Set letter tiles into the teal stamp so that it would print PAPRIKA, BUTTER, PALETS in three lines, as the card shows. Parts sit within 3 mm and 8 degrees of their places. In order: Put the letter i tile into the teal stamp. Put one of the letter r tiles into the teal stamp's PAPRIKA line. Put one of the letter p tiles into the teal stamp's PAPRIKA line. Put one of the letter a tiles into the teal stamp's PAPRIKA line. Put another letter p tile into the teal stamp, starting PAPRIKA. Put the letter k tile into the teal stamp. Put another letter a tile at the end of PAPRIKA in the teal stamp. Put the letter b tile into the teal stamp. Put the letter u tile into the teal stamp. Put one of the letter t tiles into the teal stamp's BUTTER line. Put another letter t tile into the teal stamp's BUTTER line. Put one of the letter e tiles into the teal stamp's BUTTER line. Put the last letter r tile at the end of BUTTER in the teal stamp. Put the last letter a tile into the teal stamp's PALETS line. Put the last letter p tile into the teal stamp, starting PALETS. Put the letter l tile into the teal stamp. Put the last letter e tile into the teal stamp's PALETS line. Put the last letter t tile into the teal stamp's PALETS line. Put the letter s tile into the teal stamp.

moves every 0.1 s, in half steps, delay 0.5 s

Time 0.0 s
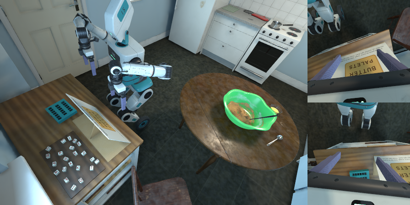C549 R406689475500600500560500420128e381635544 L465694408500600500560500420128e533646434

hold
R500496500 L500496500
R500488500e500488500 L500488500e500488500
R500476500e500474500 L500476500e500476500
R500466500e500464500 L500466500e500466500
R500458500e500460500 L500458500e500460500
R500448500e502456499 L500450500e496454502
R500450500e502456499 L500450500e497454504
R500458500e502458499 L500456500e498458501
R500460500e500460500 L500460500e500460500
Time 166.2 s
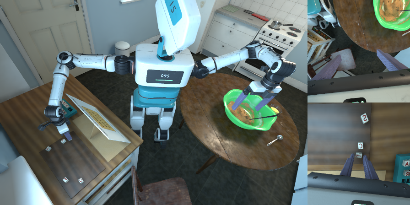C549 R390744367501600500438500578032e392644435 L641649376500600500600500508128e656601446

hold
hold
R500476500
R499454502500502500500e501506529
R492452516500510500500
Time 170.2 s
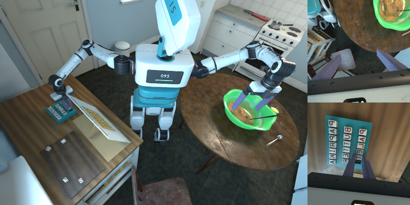C549 R370744425501600499562500578022e410649483 L641649376500600500600500507128e656601446

R500488500
R498474499
R497470486500498500500
R493474465500494500500
R484480434502490501500e467502454
R478488409502486501500e453506427
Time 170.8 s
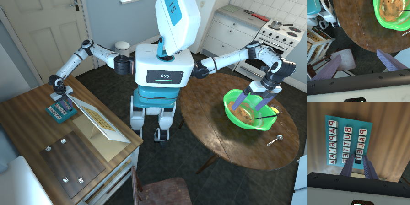C549 R370744425501600499562500578032e410649483 L641649376500600500600500508128e656601446

R477492392500484500500e451506411
R481496390500484500500e458504408
R485498390500484500500e464502403
R489500392500484500500
R494500391499484502500
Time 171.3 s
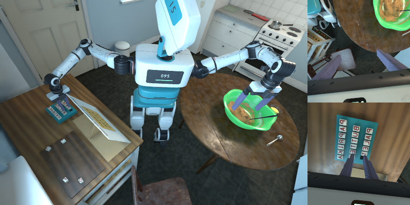C549 R368737417500600500559500581032e406648479 L641649376500600500600500508128e656601446

R500502390499484502500
R506504391499484502500
R508508392497484501500
R510512400497484501500
R511514410499486502500
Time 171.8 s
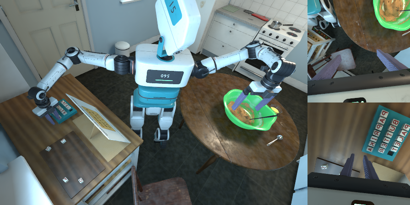C549 R363736387501600500546499589032e394648452 L641648376500600500600500507128e656601446

R510514434499490502500
R507512458499494502500
R503508480
hold
R498500499
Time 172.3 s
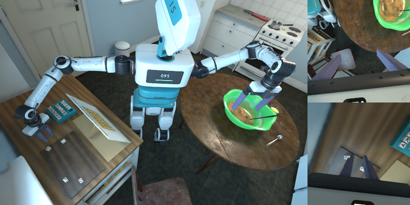C549 R364738357501600500531500595032e393643421 L641649376500600500600500507128e656601446

hold
hold
R498512499
R497526501
R499528502
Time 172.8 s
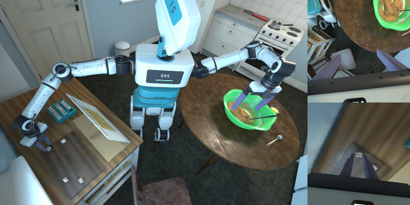C549 R366741347500600500526500596032e397644409 L641649376500600500600500507128e656601446

R500522500500500500478
R500514500
R500508500
hold
hold
hold
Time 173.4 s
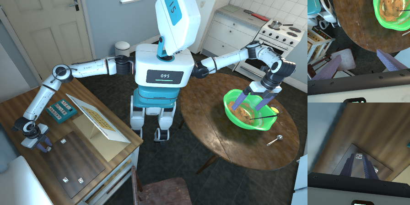C549 R366745347500600500526500596032e397645407 L641649376500600500600500508128e656601446

hold
R500478500
R501454503
R500450523500502500500
R498460548501506498500
R494474583501512498500
R488482612501518498500
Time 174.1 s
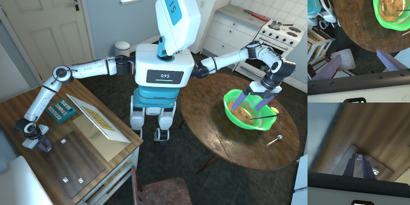C549 R366747347500600500526500596022e398646406 L641649376500600500600500507128e656601446

R484490626499520497500
R483496628501520498500e505520623
R487500628503520499500e514520614
R494502625501520498500e523512608
R508504625500518500500e533506610
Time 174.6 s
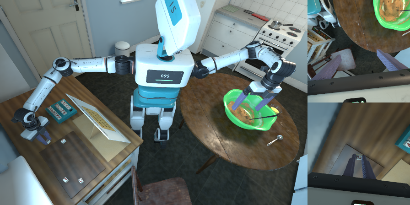C549 R365736357500600500531500595022e393643423 L641649375500600500600500508128e656601446

R524508621500518500500e542498608
R542510608501518498500e546494597
R552508591501516498500e549496584
R545508565501510498500e539494559
R531510540501506498500e526498535
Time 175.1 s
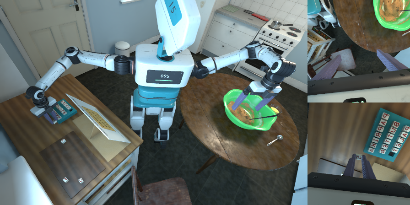C549 R362735393501600499549500587022e396648457 L641648376500600500600500507128e656601446

R517506518
R505502503
hold
hold
R499512502
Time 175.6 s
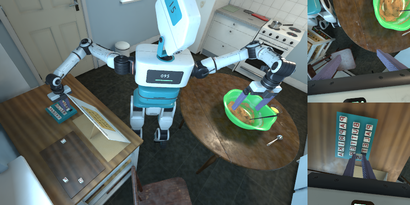C549 R372737419500600499561501579022e408647482 L641648376500600500600500507128e656601446

R499522502
R500524500500502500500
R500520500
R500516500
R498514499
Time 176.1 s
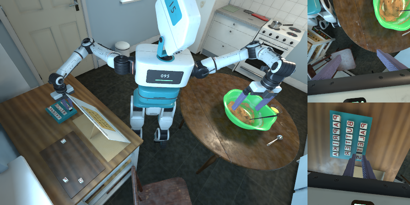C549 R374738422500600499562500578022e410647484 L641649376500600500600500508128e656601446

hold
R500504500
hold
hold
R500500500
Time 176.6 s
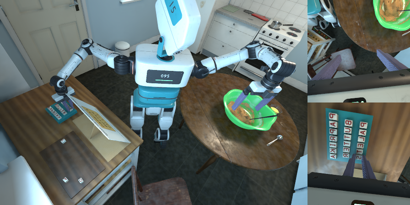C549 R374743422501600499563500578022e409648483 L641649376500600500600500508128e656601446

hold
hold
hold
R500502500500500500510
R500502500500500500508
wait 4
R500492500
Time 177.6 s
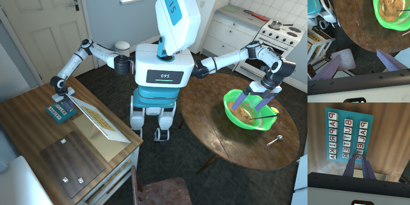C549 R374744422500600499563500578022e409648483 L641649376500600500600500508128e656601446

R500474500
R497460498500500500530
R487458490
R475452480e490496487
R456432468e478494470
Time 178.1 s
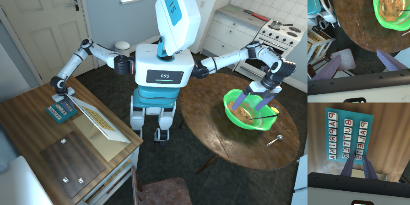C549 R374744422500600499563500578030e409648483 L641649376500600500600500508128e656601446

R447416460e472482462
R450418460e471486456
R459432468
R471454478
R483476490
